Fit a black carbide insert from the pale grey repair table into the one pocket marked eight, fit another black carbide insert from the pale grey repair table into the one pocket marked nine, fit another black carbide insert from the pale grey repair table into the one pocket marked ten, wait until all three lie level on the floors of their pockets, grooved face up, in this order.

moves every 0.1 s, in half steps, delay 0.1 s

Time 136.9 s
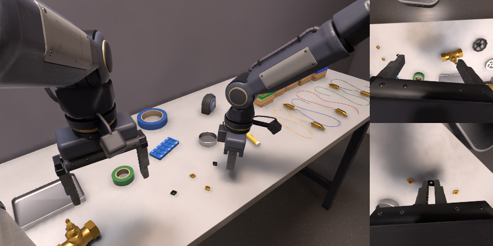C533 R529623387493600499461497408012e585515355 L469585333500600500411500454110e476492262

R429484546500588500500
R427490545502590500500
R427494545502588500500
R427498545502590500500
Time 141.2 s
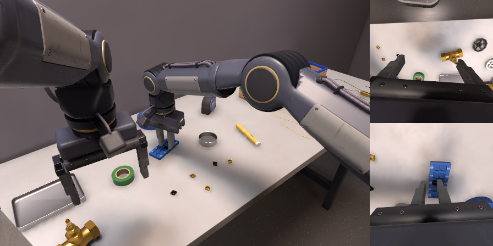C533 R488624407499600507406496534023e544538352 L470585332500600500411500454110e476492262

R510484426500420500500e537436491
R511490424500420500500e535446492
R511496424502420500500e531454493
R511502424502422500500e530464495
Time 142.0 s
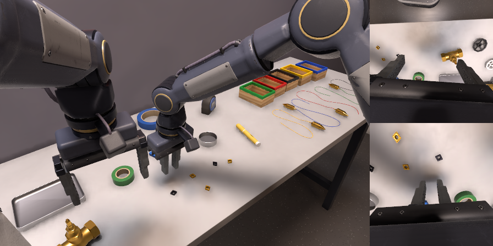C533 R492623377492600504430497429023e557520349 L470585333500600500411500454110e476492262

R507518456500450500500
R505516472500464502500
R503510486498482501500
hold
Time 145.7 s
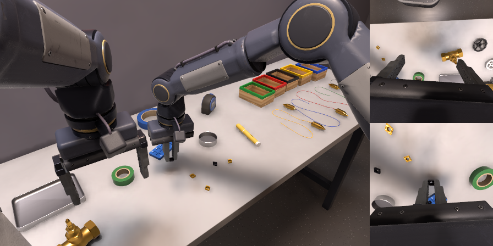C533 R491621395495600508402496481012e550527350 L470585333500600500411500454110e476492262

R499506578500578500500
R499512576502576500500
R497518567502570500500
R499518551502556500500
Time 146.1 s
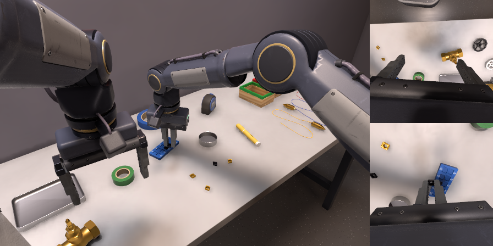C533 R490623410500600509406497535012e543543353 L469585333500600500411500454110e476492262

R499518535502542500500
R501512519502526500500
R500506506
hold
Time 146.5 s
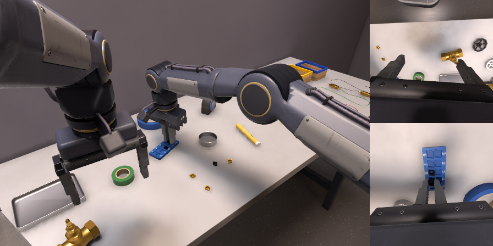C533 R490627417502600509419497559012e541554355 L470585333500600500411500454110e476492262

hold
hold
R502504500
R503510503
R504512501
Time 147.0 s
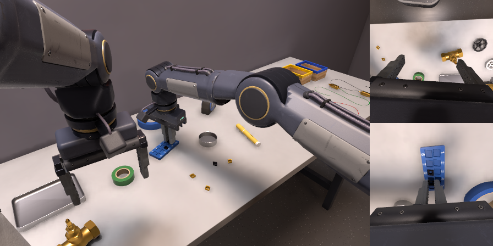C533 R490628418502600510419496559012e540555355 L470585333500600500411500454110e476492262

R502508499
R502504499
R502504499
hold
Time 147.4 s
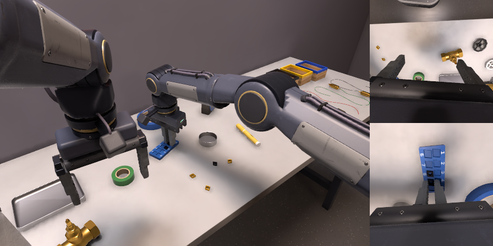C533 R490629418502600509419496559012e540557355 L469585333500600500411500454110e476492262

hold
R502500499
hold
hold
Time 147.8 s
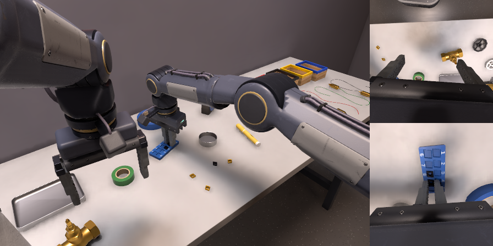C533 R490630418502600510419496559012e540557355 L470585333500600500411500454110e476492262

hold
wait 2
R503496497
hold
hold
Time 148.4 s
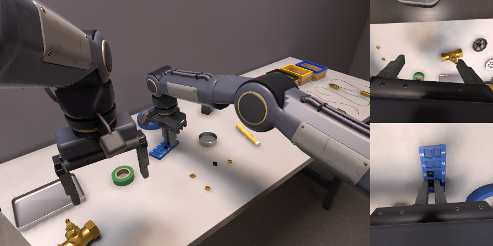C533 R490630418502600510419496559012e540556355 L470585333500600500411500454110e476492262

hold
R503500497500500500511
hold
hold
hold
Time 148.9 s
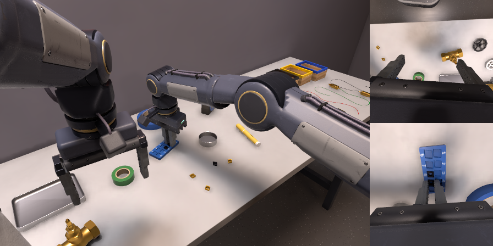C533 R490630418502600510419496559020e540556355 L470585333500600500411500454110e476492262

hold
hold
R505494497
R512480493500498500500
R520466486500494500500
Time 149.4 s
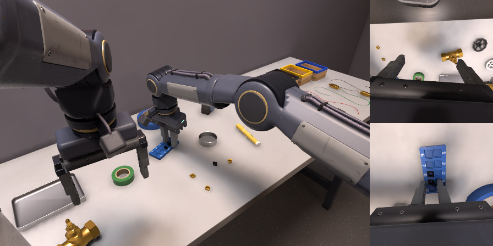C533 R490629418502600509419496559023e541553355 L469585333500600500411500454110e476492262

R537464476502486500500
R552468466502478500500e549396494
R564474458502470500500
R579484450502464499500
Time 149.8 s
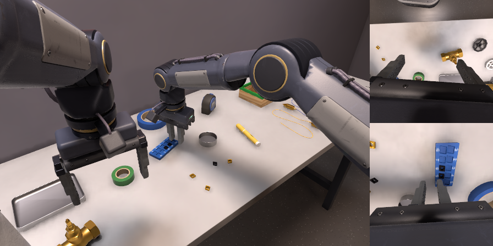C533 R498623413501599511413495548023e550533353 L470585332500600500411500454110e476492262

R591496441502458499500
R594506437502456499500
R587518442502460500500
R567524455502468500500
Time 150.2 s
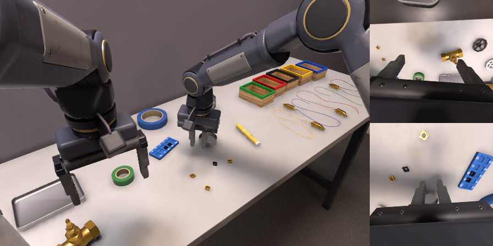C533 R516623401498599513402495521023e564516350 L470585332500600500411500454110e476492262

R545526470500478500500
R520516485
R508506494500496498500
hold
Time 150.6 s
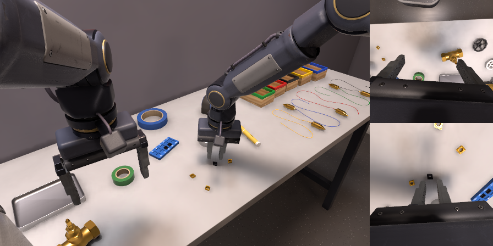C533 R524627396495599514400494507023e568514350 L470585333500600500411500454110e476492262

R502498499500500500500
hold
R500500498
R500506498
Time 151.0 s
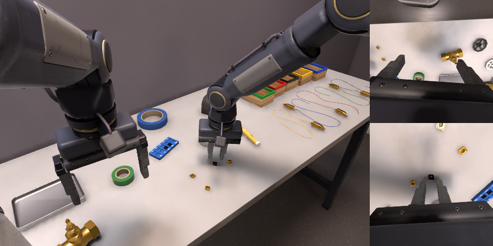C533 R524627396496599514400495507023e568514350 L470585333500600500411500454110e476492262

R500514498500498500500
R502518499
R500518498500498500500
R502514499
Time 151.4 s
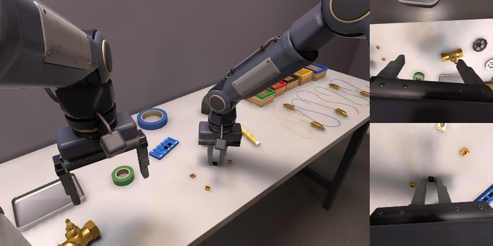C533 R524630396496599514400495506023e567516351 L470585333500600500411500454110e476492262

R500508500
hold
R500500498
hold
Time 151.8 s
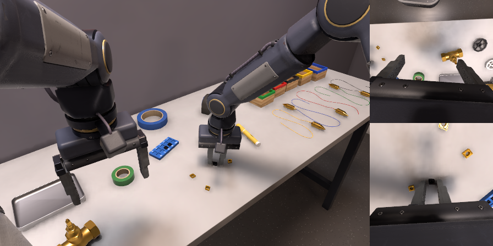C533 R524632396496599513400495506023e567517351 L470585333500600500411500454110e476492262

hold
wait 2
R500498500
hold
hold
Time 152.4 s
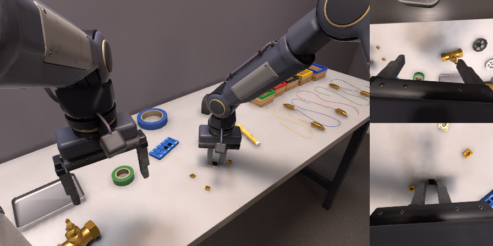C533 R524632396496599513400495506023e567517351 L470585333500600500411500454110e476492262

hold
R500498498500500500496
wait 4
R500500498500500500496
hold
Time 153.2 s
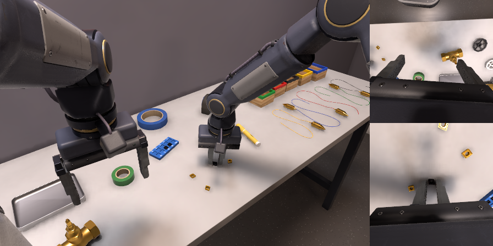C533 R524632396496599513400495506015e567517351 L470585333500600500411500454110e476492262

R500498498500500500496
hold
R500498500500500500497
hold
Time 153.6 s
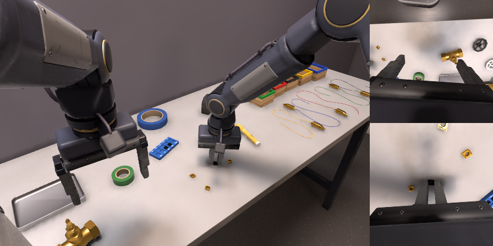C533 R524632396496599513400495506012e566517351 L470585333500600500411500454110e476492262

hold
R500490500
R495472505500502500500
R477456519502512500500
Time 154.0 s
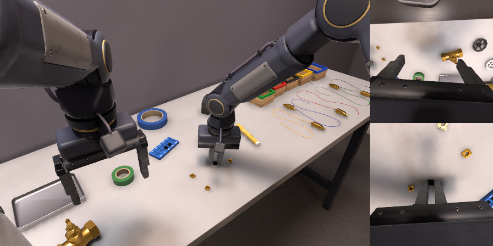C533 R524631397496599513400495506012e567516351 L470585333500600500411500454110e476492262

R450450541502528500500
R428458558500540500500
R416476570500544500500
R416492572500544500500
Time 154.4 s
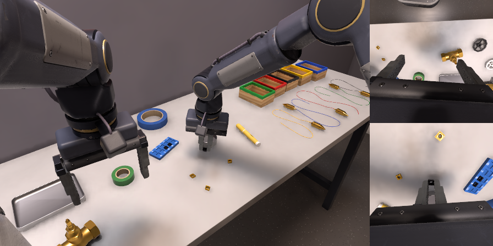C533 R512622406499599514404495526012e557523351 L470585333500600500411500454110e476492262

R424504563500538500500
R435512554502534500500
R450518543502528500500
R461522533501522502500
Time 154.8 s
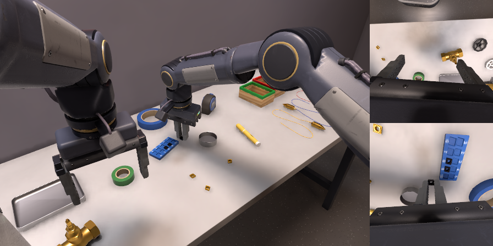C533 R497624419503599513414496552012e544545355 L470585333500600500411500454110e476492262

R479516519501514502500
R492508508
hold
hold
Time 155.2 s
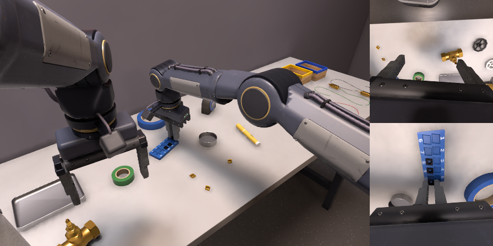C533 R493627422504599513419495559012e542555356 L470585333500600500411500454110e476492262

R502502499502498500500
R500510498
R500510498
R502508499
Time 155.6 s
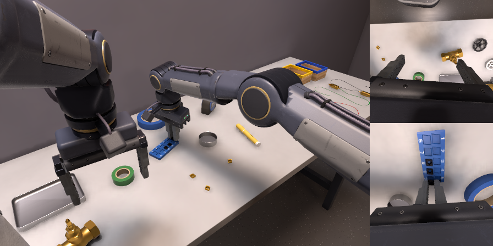C533 R493628422503599514419495558012e541556356 L470585333500600500411500454110e476492262

R502504499
R502504499
hold
R503502497
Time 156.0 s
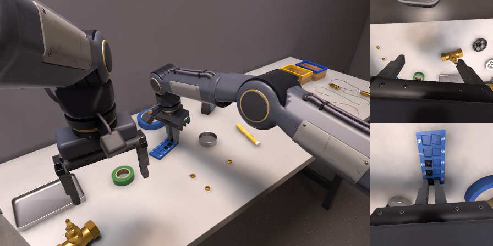C533 R493630422503599514419495558012e541556356 L470585333500600500411500454110e476492262

hold
hold
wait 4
R503498497
hold
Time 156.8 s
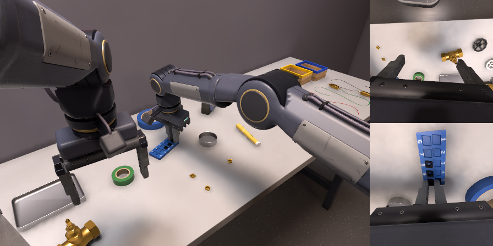C533 R493630422503599514419495558012e541556356 L470585333500600500411500454110e476492262

hold
hold
R502498499500498500521
hold
R502498499500500500500
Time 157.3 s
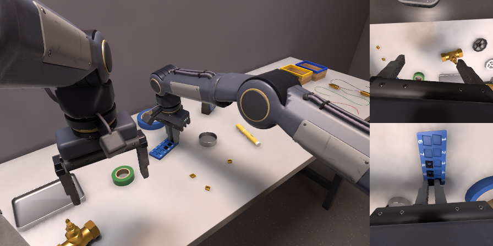C533 R493630422503599514418495557016e542556356 L470585333500600500411500454110e476492262

hold
hold
hold
R503488497
R503466497
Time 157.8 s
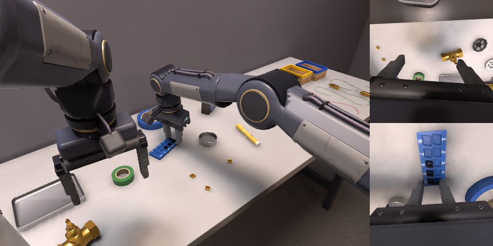C533 R493630422503599514418495558033e542555356 L470585333500600500411500454110e476492262

R504434493
R507404487
R515394475
R522398462
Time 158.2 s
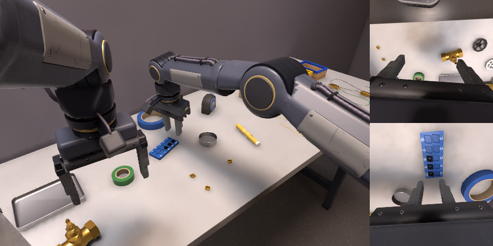C533 R493615421503599514418494558033e544542353 L469585333500600500411500454110e476492262

R528420455
R526454455
R521480466
R511494482
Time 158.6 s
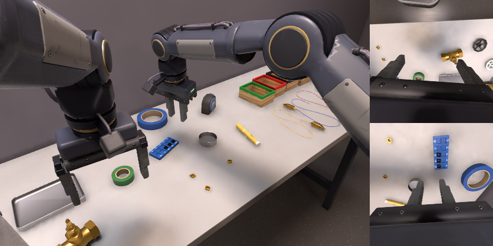C533 R498601412503599514418494557033e550525348 L470585332500600500411500454110e476492262

hold
hold
hold
hold
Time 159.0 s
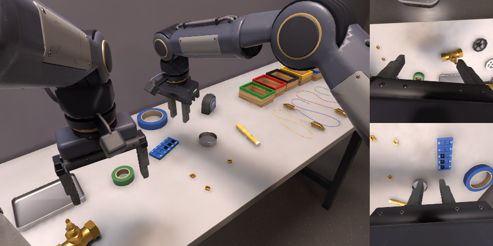C533 R499601411503599514418495558033e550525347 L469585333500600500411500454110e476492262

hold
hold
hold
hold
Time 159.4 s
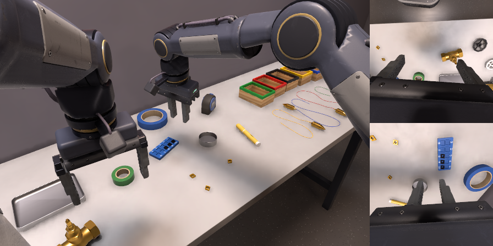C533 R499601411503599514418495558033e550525347 L470585333500600500411500454110e476492262

hold
hold
hold
hold
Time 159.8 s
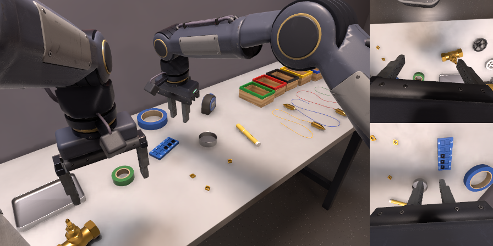C533 R499601411503599514418495558033e550525347 L470585333500600500411500454110e476492262

hold
hold
hold
hold
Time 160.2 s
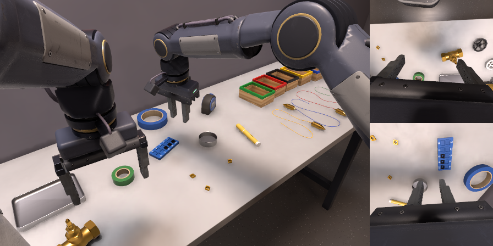C533 R499601411503599514418495558033e550525347 L470585333500600500411500454110e476492262

done
